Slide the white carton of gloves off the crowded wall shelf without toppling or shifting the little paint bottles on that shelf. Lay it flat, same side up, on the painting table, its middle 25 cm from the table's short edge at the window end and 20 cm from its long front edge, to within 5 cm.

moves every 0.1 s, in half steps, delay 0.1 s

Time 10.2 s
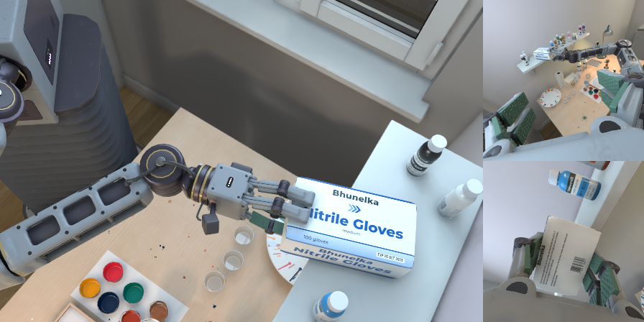C562 R524671311595499468501600500073e380680284 L449618449533544416408495461112e435676550

R431506518495500478500e445480506
R435514518494500476500e452484507
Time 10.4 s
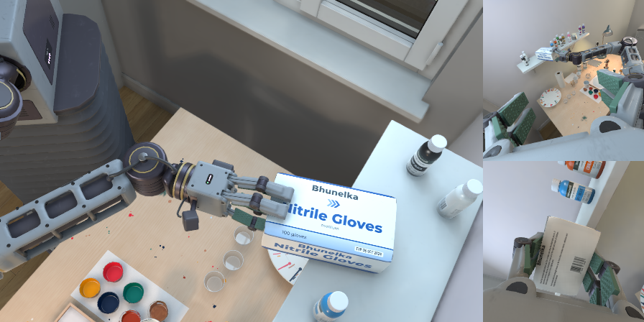C562 R517672313595493468507600499073e373677284 L448618449533544416408495461112e435676550

R441518517493500474500e463490506
R445520515493500474500e475500504
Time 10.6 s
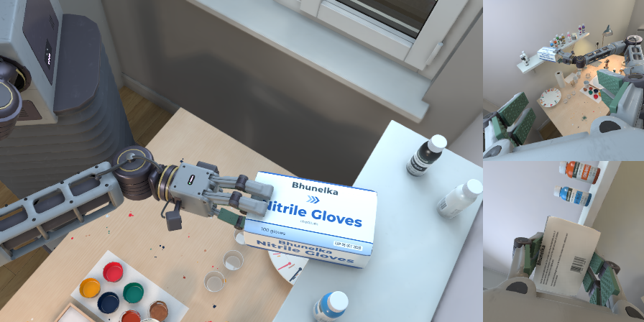C562 R511675314594484469516599496073e368676285 L449618449533544416408495461112e435676550

R447524516492500472500
R449528515492500472500
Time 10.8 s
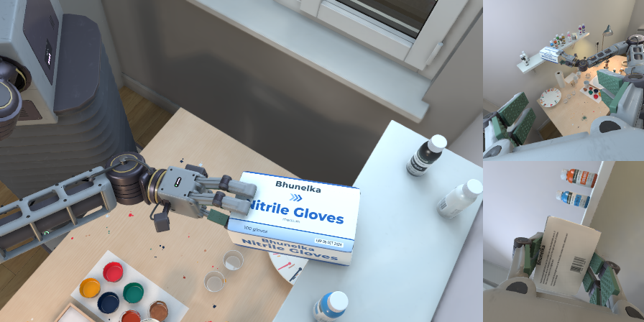C562 R505678316592474469525597494073e365676286 L449618448533544416408495461112e435676550

R451534514492500472500
R453540513491500471500
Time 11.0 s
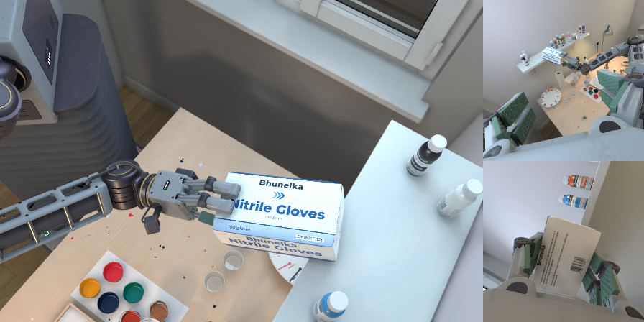C562 R500682317589466470534594492073e364675286 L449618449533544416408495461112e435676550

R453550522492498472500
R456560528493494479500
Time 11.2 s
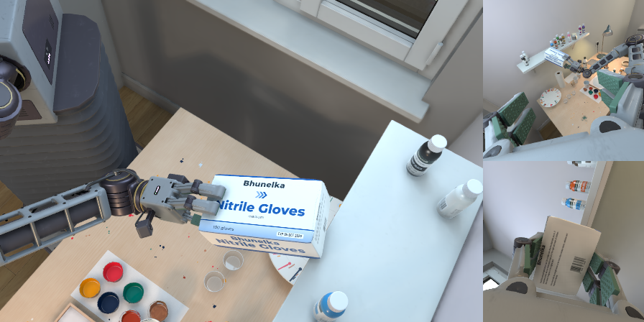C562 R495688318585457471543590491073e366676285 L449618449533544416408495461112e435676550

R463576533496492488500
R474588532500492500500
